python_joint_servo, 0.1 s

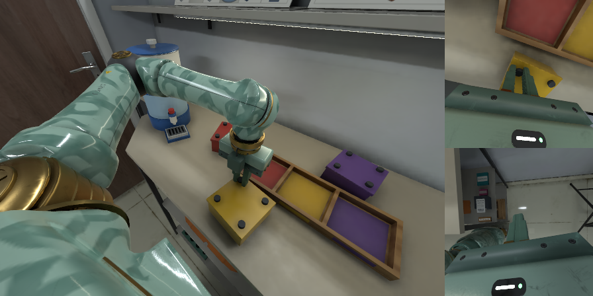R joints 121 130 -86 126 -112 99 -43, 294 -530 123, 50 9 -86, 16 -99 -1, 0. L joints 113 51 -96 132 130 -106 119, 389 185 72, -1 0 -100, 9 -100 0, 15. Torso joints 235. Base. Head 42 43. Camera 172 55 414, 54 49 -68, 67 -74 0
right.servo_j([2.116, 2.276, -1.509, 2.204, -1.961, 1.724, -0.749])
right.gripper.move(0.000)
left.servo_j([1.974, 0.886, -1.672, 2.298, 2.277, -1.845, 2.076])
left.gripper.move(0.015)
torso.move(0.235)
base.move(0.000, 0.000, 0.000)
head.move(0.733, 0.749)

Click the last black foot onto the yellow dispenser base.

right.servo_j([2.116, 2.276, -1.506, 2.203, -1.959, 1.726, -0.751])
left.servo_j([1.976, 0.885, -1.673, 2.299, 2.278, -1.844, 2.078])
left.gripper.move(0.007)
head.move(0.732, 0.749)
